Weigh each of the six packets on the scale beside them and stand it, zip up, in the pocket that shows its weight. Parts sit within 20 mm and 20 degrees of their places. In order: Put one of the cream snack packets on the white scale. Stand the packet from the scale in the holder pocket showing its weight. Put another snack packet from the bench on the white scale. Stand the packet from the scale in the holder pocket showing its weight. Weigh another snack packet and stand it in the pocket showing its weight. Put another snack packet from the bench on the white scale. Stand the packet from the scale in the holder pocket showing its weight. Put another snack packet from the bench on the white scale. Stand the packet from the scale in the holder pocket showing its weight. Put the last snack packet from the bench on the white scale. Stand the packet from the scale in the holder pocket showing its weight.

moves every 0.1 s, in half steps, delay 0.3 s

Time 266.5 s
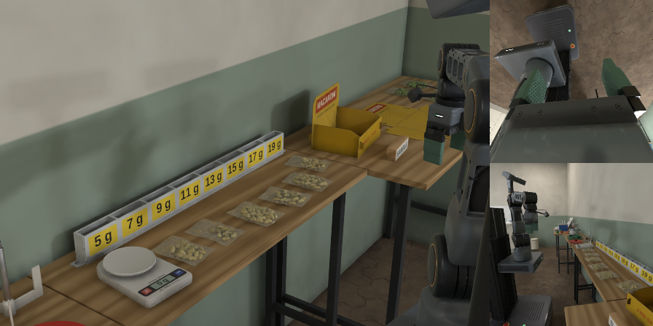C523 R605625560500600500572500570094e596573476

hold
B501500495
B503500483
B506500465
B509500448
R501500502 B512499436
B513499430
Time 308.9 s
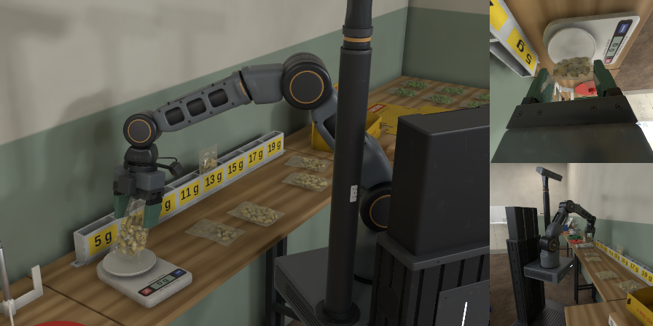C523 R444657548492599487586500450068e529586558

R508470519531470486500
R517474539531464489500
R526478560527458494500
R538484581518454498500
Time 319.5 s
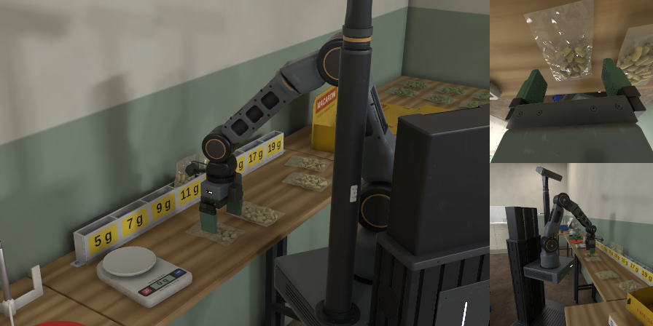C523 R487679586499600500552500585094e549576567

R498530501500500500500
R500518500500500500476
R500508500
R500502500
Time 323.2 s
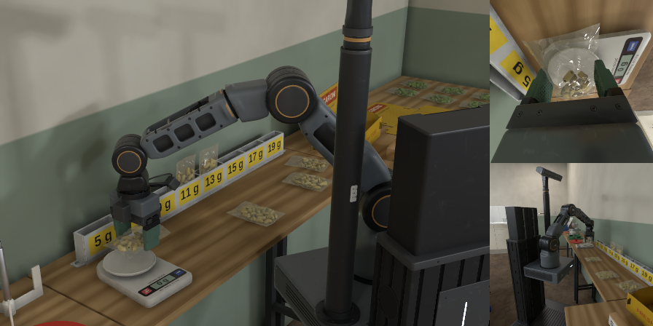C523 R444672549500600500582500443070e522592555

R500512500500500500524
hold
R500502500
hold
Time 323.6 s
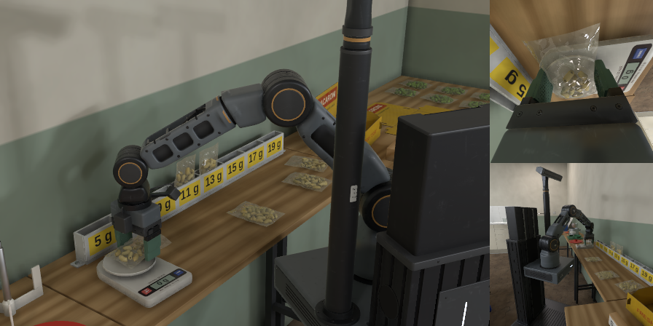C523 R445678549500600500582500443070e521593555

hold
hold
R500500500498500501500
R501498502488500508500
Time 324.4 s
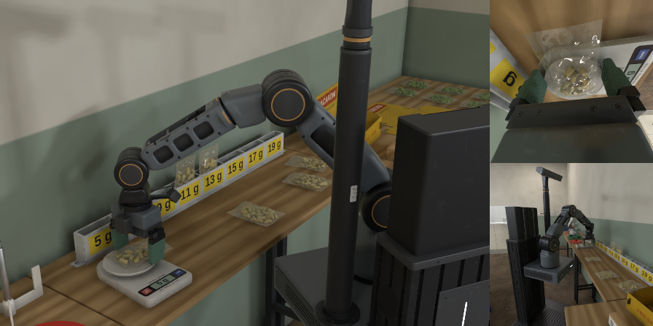C523 R445678549497600495582500443094e523591557

R502496503467500523500
R502498503467500523500
R502498503467500523500
R502498503467500523500
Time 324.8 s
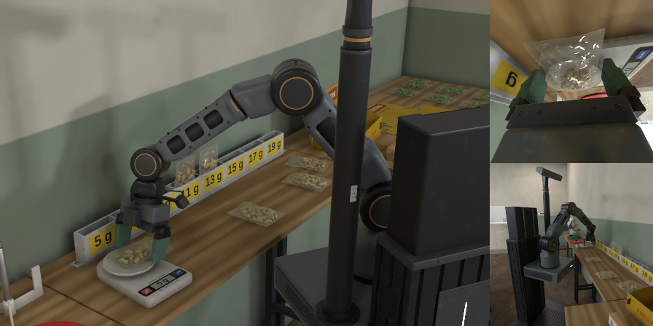C523 R445678550482595473582500443094e528588561

R501498502467500523500
R502496503467500523500
R502496503467500523500
R502498503467500523500
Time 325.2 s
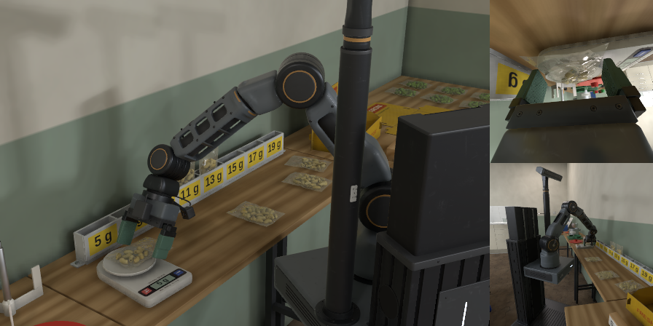C523 R445677550467581452582500443094e530587566

R502498503467500523500
R503496505468500524500
R503496505468500524500
R503498505472500519500
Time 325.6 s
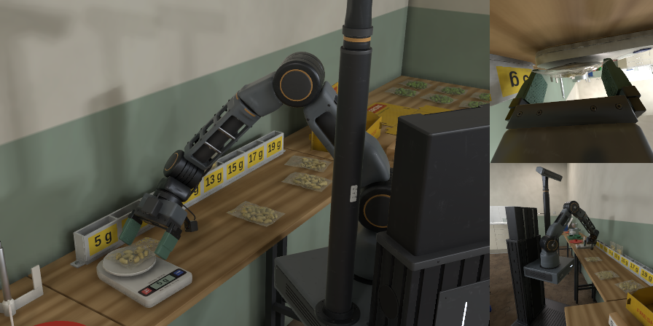C523 R446677551455561435582499443094e528588571

R501500504479500515500
R502500503487500509500
R501500502
hold
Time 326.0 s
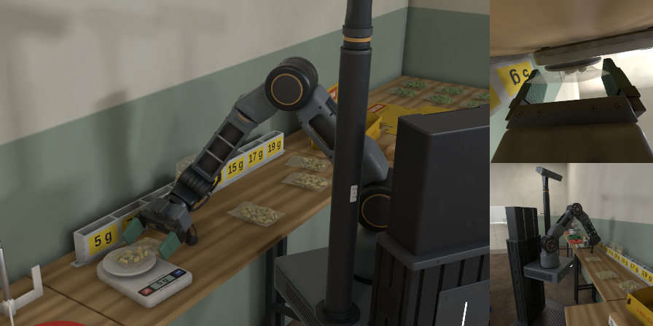C523 R447676552447539424582500443094e524592575

hold
R500500500500500500474
hold
hold
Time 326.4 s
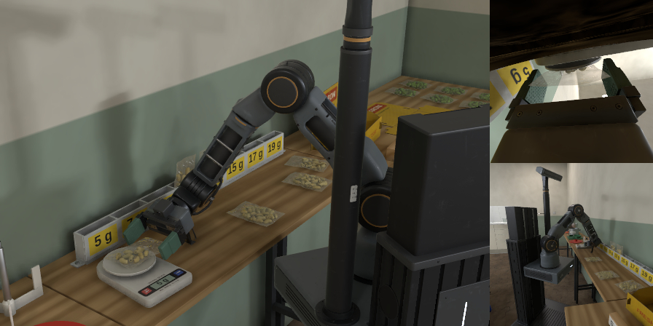C523 R447676552447534423582500443094e524593576

hold
hold
hold
hold
hold
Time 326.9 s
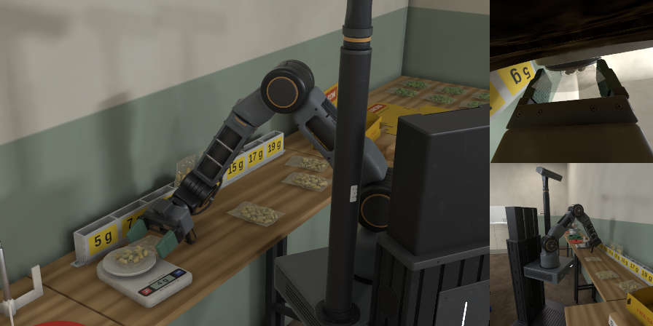C523 R447676552446534423582500443068e524593576

R500498500502500499500
R500492500510500493500
R503484501520500486500
R503478501526500482500
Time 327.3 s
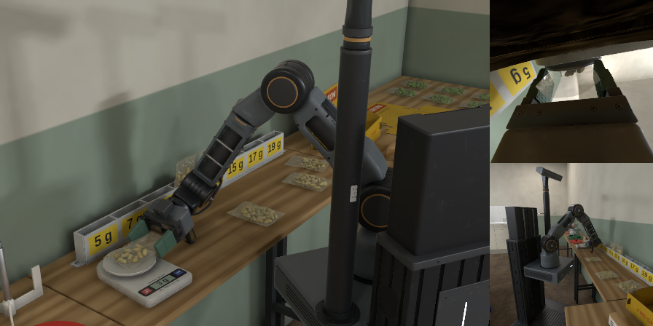C523 R447676552447535423582500443068e524593575

R500476500530500480500
R497474499533500477500
R498474497533500477500
R498476497531500479500
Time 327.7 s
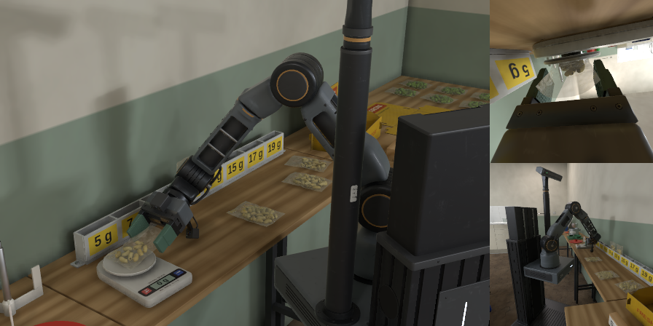C523 R447672552452553431582500443068e530587572

R497478495531500479500
R495478493533500477500
R494478492533498477500
R494480492533496477500
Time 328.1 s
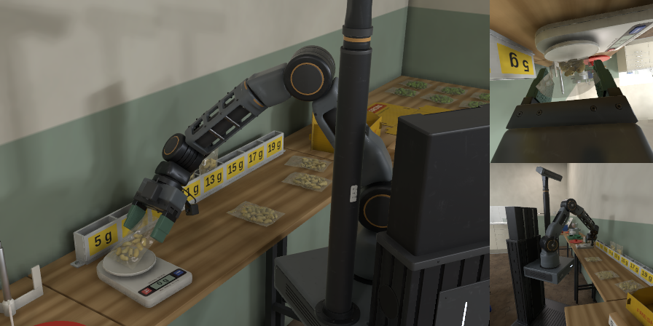C523 R446667552462575446582500443068e535583566

R495480493533494477500
R495478493531492479500
R495474493531490479500
R497474495532486480500
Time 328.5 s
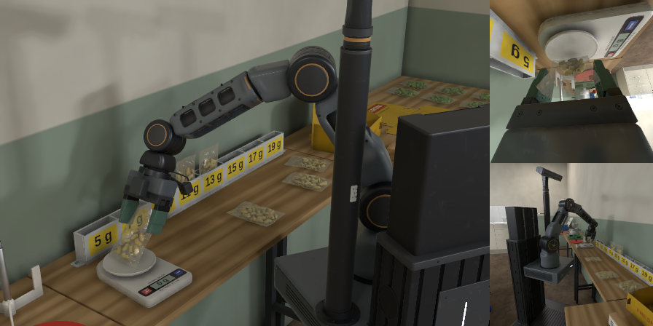C523 R445662550477591465584500445068e534583562

R497474495534484482500
R495472496534482482500
R495472496535480483500
R493472497534476486500
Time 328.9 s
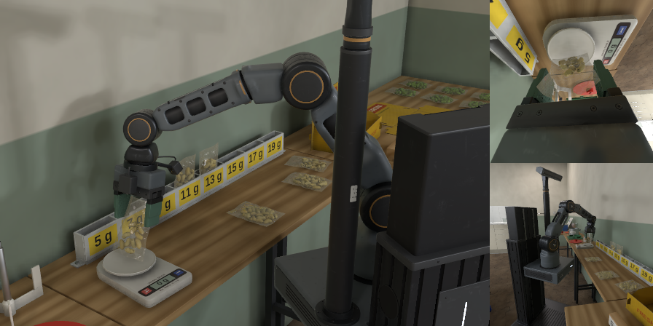C523 R444658549491598484588500452068e531585559

R493472500533472487500
R489476505529462490500
R486480507527454494500
R484486511521444498500
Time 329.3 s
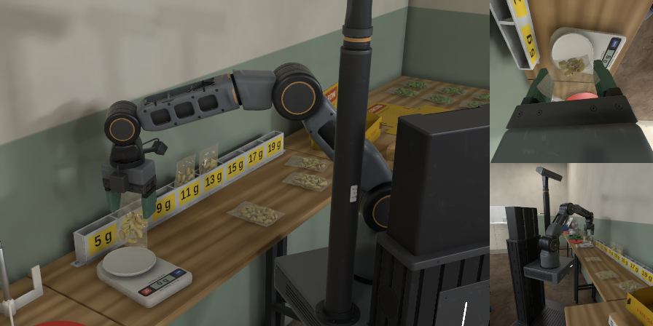C523 R443651548503600509594501467068e526589554

R482494517513436501500
R482498520508432502500
R481496518508432502500
R480496516507432503500
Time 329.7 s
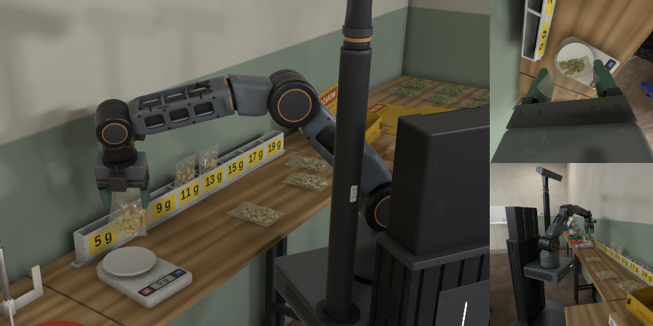C523 R439648551497596527600500509068e524591551

R476498519507432503500
R465496527505434504500
R451498534503438505500
R447500536502454503500
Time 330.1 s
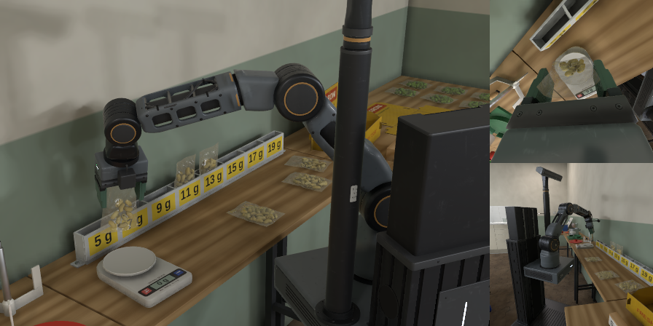C523 R435647554482594527583500555068e527588553

R454500532501470502500
R474498518501484502500
hold
R500500500
